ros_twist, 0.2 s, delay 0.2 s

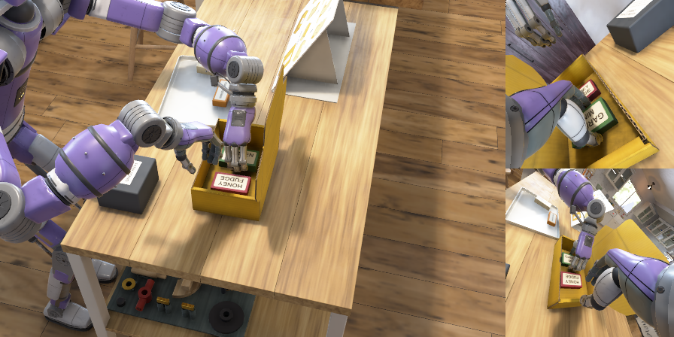R 541 -128 161, 16 1 -99, 47 88 9, 29, tips 15 25 125, 21 69 125, 4 69 126, -12 69 122. L 584 34 27, 10 0 -99, -3 100 0, 50, tips 15 -12 124, 21 -78 126, 4 -78 125, -12 -78 122. Base. Camera 863 -976 1088, -16 67 -72, 97 24 1

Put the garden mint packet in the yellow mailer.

right_twist: {linear: {x: 0.000, y: 0.000, z: 0.000}, angular: {x: 0.00, y: 0.00, z: 0.00}}
right_gripper: {position: 0.029}
right_thumb: {thumb_x: 0.000, thumb_y: 0.000, thumb_z: 0.000}
right_index: {index_x: 0.000, index_y: 0.000, index_z: 0.000}
right_middle: {middle_x: 0.000, middle_y: 0.000, middle_z: 0.000}
right_ring: {ring_x: 0.000, ring_y: 0.000, ring_z: 0.000}
left_twist: {linear: {x: 0.000, y: 0.000, z: 0.000}, angular: {x: 0.00, y: 0.00, z: 0.00}}
left_gripper: {position: 0.037}
left_thumb: {thumb_x: 0.002, thumb_y: 0.097, thumb_z: 0.014}
left_index: {index_x: 0.002, index_y: -0.041, index_z: 0.006}
left_middle: {middle_x: 0.003, middle_y: -0.027, middle_z: 0.004}
left_ring: {ring_x: 0.003, ring_y: -0.009, ring_z: 0.003}
cmd_vel: {linear: {x: 0.000, y: 0.000}, angular: {z: 0.00}}
